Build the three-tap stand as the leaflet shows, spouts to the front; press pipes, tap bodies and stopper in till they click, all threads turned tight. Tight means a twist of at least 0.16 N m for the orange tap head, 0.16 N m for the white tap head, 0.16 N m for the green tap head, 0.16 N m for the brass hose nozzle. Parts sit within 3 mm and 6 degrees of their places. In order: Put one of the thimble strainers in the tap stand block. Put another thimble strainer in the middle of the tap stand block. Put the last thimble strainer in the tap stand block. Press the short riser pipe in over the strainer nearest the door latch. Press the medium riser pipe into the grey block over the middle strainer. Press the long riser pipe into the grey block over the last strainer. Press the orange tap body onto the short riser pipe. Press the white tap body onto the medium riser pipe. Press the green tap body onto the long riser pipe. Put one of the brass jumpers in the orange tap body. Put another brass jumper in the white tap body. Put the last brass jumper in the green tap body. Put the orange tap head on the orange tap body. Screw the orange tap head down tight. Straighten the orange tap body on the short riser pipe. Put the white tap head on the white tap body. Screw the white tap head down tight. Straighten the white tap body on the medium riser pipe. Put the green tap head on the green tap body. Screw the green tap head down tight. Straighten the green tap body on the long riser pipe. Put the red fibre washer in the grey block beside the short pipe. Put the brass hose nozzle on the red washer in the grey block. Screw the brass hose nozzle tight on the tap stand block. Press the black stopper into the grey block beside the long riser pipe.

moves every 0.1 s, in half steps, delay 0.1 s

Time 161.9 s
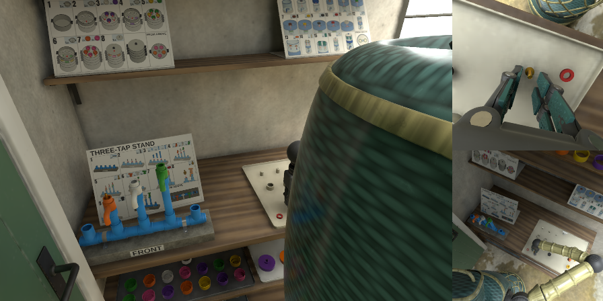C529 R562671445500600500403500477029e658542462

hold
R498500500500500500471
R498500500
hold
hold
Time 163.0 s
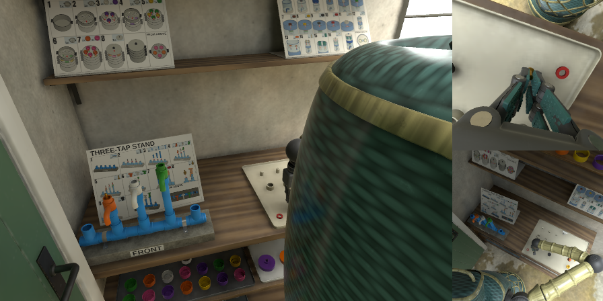C529 R558666444500600500403500477007e655539462

R416436483
R412438481e424472519
R414440479e428474517
R414442481e424470513
R412442481e426468511
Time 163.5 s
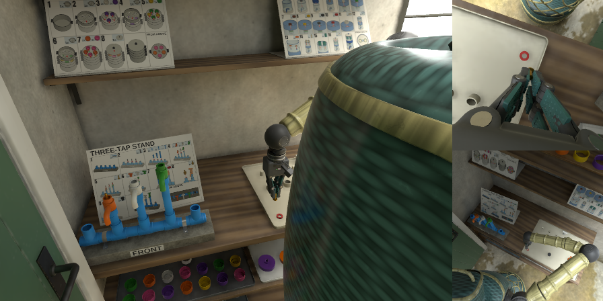C529 R538650440501600500403501477007e638532467

R410440479e422470507
R412438481e422466503
R414440481e426470501
R412440481e428470499
R412440481e426470495
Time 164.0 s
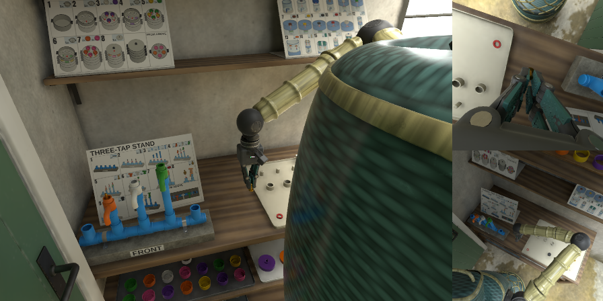C529 R514634434501600500403501477007e617523468

R412440479e426472493
R412440479e428472491
R412440481e428472487
R414440481e430474485
R414440479e430476483
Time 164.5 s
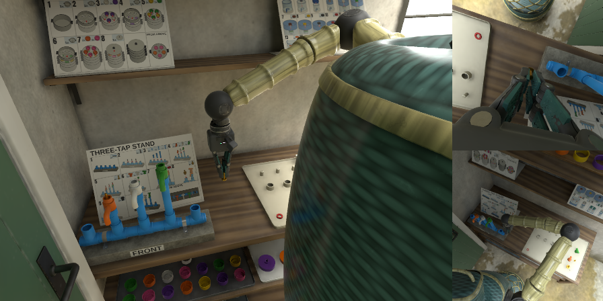C529 R490617429501600500403501477007e596515466

R412440479e428476481
R412442481e426478477
R412442481e430478475
R410444479e428482473
R408448479e424486471
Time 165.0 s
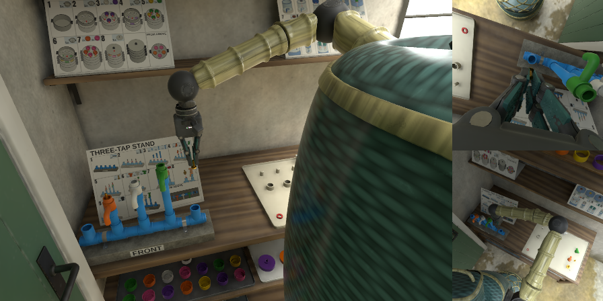C529 R466601424501600500403501477007e576508460

R404460479e422492469
R400472477500500502500e416500465
R398492477e410512463
R400510477e410524463
R408532479e414532463
